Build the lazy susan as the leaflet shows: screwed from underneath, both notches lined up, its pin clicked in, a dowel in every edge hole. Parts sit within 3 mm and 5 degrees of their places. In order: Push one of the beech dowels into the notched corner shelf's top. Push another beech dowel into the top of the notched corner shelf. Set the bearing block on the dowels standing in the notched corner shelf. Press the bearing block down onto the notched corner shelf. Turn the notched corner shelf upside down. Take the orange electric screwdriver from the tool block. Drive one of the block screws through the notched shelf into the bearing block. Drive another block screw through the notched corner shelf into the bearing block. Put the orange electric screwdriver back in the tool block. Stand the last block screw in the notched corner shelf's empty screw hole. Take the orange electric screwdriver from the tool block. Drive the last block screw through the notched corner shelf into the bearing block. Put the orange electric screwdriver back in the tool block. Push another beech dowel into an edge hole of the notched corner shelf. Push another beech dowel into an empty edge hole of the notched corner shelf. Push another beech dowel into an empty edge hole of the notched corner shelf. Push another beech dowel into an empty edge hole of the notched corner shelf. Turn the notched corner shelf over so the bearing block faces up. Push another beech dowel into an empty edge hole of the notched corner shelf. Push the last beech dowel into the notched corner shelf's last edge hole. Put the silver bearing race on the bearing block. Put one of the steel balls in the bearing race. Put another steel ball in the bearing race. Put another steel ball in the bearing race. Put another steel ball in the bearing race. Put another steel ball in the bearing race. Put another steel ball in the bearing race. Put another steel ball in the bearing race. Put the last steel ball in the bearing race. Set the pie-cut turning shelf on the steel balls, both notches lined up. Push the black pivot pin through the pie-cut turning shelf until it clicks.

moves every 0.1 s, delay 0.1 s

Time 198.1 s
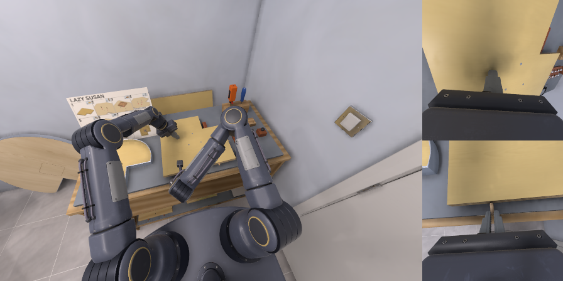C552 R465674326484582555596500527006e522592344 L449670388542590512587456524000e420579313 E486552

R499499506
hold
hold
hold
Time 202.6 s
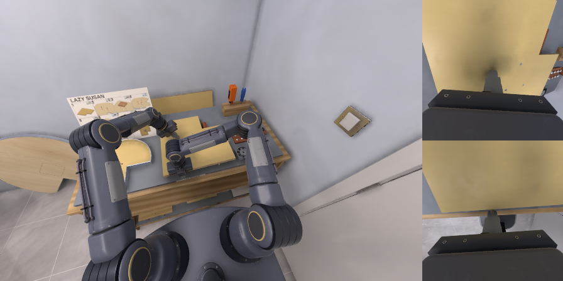C552 R464676328501600496596500529000e537601350 L449670389541590515587456523000e419578313 E486552

hold
hold
hold
R500501510 L502519493
R502499502e501497499 L502516495
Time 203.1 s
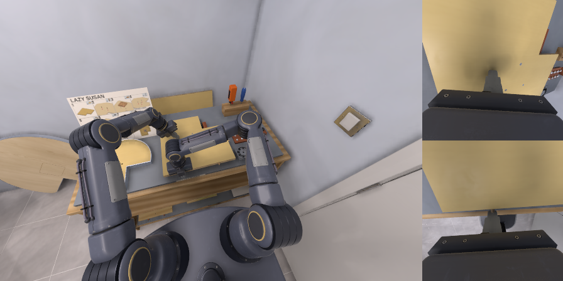C552 R464675328501600496596500529000e537601350 L449670389541590515587456523000e419578313 E486552

R508489500e508492499 L502509497
R514475500e517484498 L501501499
R523461503e527476495 L502489499
R532455508e538473492 L504477500500498500540
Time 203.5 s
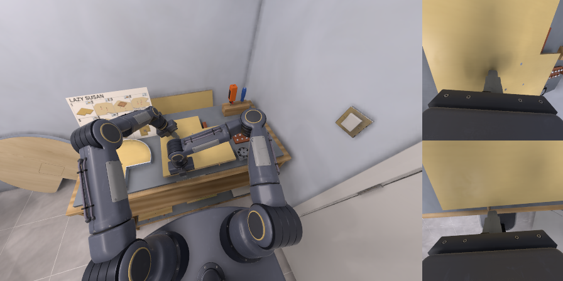C552 R467670327500600500596501527000e541597348 L449670387541590511587457524000e421579312 E486552

R545460514e551477489 L517468504499489498540
R554473518e560484485 L532469509496479495540
R561484521e564489480 L548478515494470491540
R561490522e562495476 L556489519493465488540
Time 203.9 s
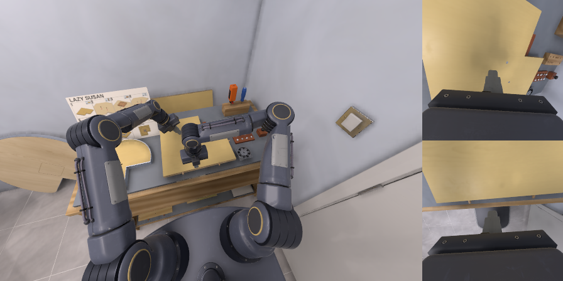C552 R485654332499600500596501527000e563587343 L456658389542589515581455539002e425572310 E486552

R561491522e559497472 L561496521492463485530
R561491522500501499500e555498468 L562497521492463483500
R562491522e550498464 L562498520491463482500
R561491522e543499463 L561498520491464481500
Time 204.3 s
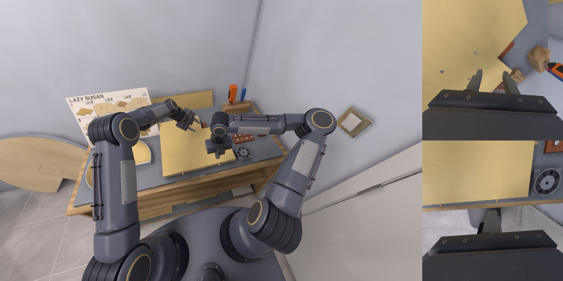C552 R511650342499600500596501527000e588585330 L481656398549582530538450577046e438572312 E486552

R561491522e538500463 L561498521490465479500
R559491521e532502465 L561497521490467477500
R557492521e526502468 L561498521490468476500
R553492519e520502473 L560499520489469475500
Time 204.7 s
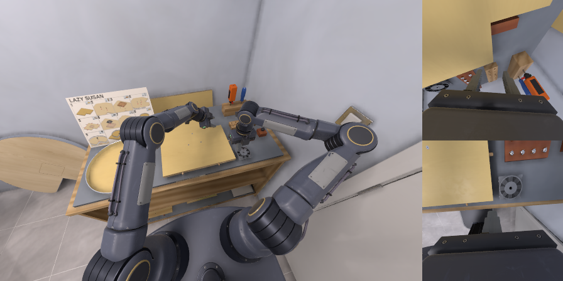C552 R537646352499600500596501527000e606585314 L508655408553572544480460589046e454577315 E486552

R541494514e513502481 L555508518490472476500
R528495509e508502489 L549518516491475477500
R514497505 L536523512493482482500
L523521508496489488500
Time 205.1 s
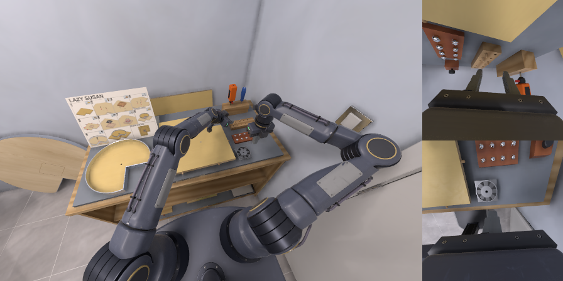C552 R556643359500600500596500527000e612586305 L532658416555561557435489575046e471590317 E486552

L509513504498494494500
L502504500
hold
hold
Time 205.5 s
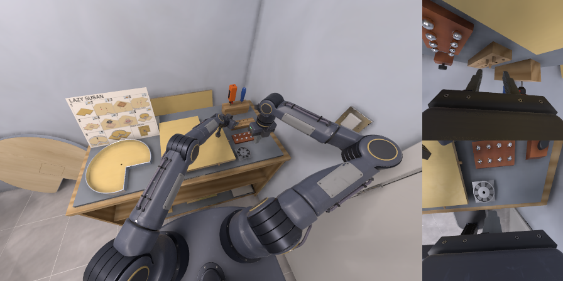C552 R557643360500600500596500527000e612586304 L538665419555558560426500568046e476599317 E486552

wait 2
R499499498
R498500497
hold
R499499498
hold
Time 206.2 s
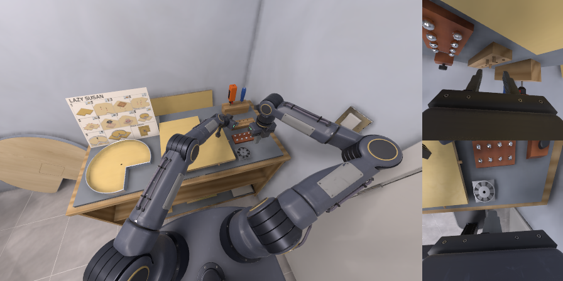C552 R557643359500600500596500527000e612586304 L538665419555558560427500568046e476599317 E486552

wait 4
L499506498500500499478
L498514498
L498517498
L499513499
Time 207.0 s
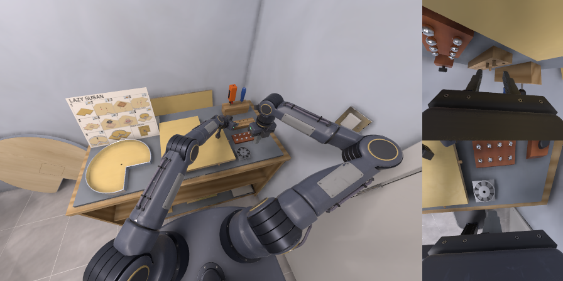C552 R557643359500600500596500527000e612586304 L538668419556557560427500568046e475602318 E486552

L499507498
hold
hold
hold
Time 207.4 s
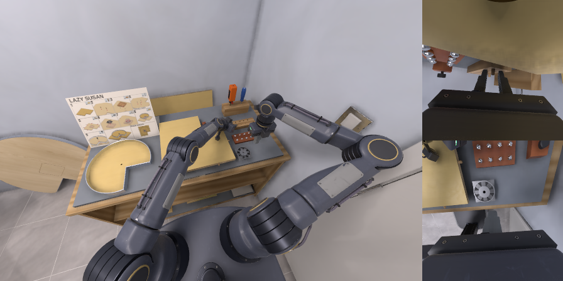C552 R557643359500600500596500527000e612586304 L538672418556557560427500568024e475604319 E486552

hold
hold
L499499499500500500476
hold
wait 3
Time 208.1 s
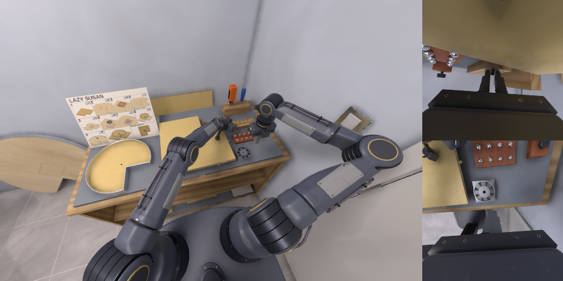C552 R557643359500600500596500527000e612586304 L538672419556557560427500568007e475605319 E486552

hold
L499493498
L498482498501501500500
L493471494504505505500
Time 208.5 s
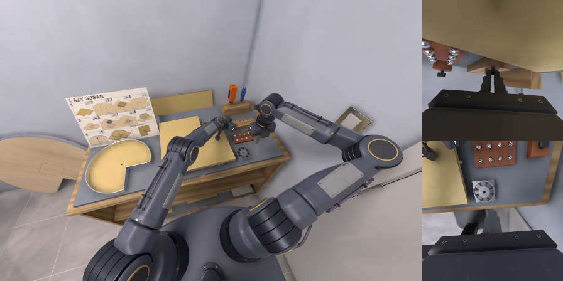C552 R557643359500600500596500527000e612586304 L538670418556557560427500568006e475604318 E486552

L484461489508512512500
L475457483512518517500
L466455478515523521500
L460464474517526522500
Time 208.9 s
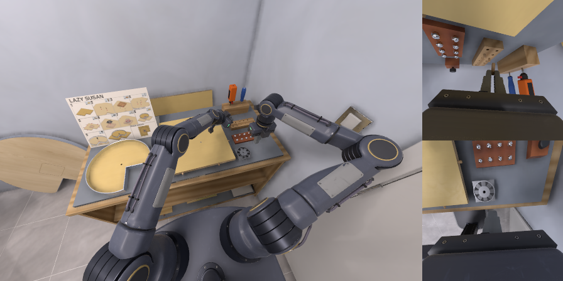C552 R557643359500600500596500527000e612586304 L530654414556560557443477579006e468587317 E486552

L456478472518528523500
L454491471518529523500
L452498470518529522500
R493501500500500501500 L451500469518530521500
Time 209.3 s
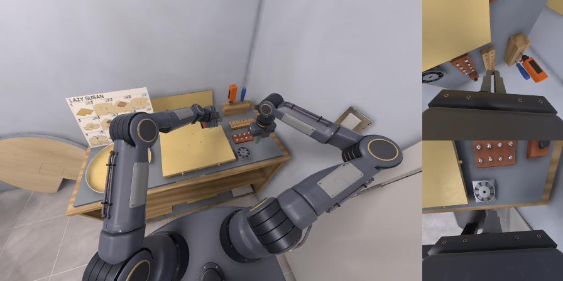C552 R557643359500600500596500527000e612586304 L512646402557565551492443582006e450570312 E486552

R480505501499500503500 L452501469518530520500
R465510502499500506500e491513522 L452501470518530520500
R452513504498501508500e487518529 L452502470517530519500
R443515505497501510500e481520535 L451501469518532519500
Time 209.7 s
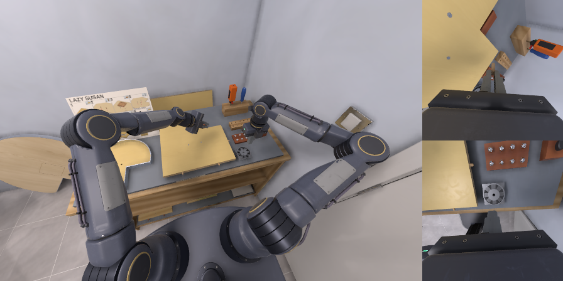C552 R546647361494600499596506527000e611588309 L492646389558569543543429556006e428564306 E486552

R439515505498500511500e477521536 L451501470518532518500
R438516505498500511500e475524535 L451501470518532517500
R439517505498500511500e473526533 L452501469518532516500
R439516505498500511500e471527531 L452501470518533515500
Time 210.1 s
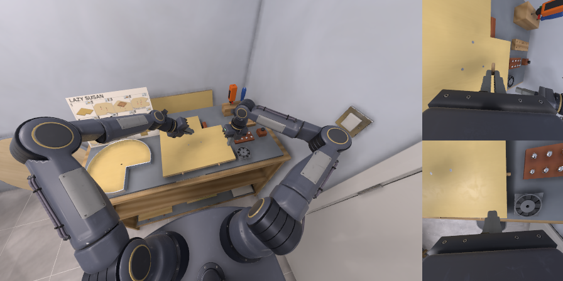C552 R521654363478597494594522525000e601597324 L472646376557574536577436508006e410562296 E486552

R438516505497500511500e469527529 L452500470518533514500
R443518505497500510500e468524525 L452501470517533513500
R451522504499500509500e473526519 L453501470517533512500
R463522503499500507500e478525514 L453503469518534512500
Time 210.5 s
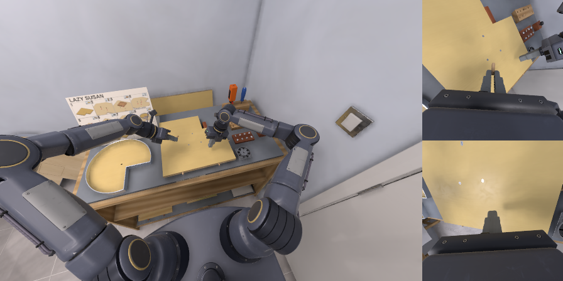C552 R495662365464593490590537524000e588608337 L451646363557578527578459454006e395564284 E486552

R478519502499501504500e486518508 L454507470518534511500e485506484
R490516501500501502500 L456518471517533510500e475519479
R497512500 L461529475516531509500e469531483
R500510499 L467535479513525507500e475530489
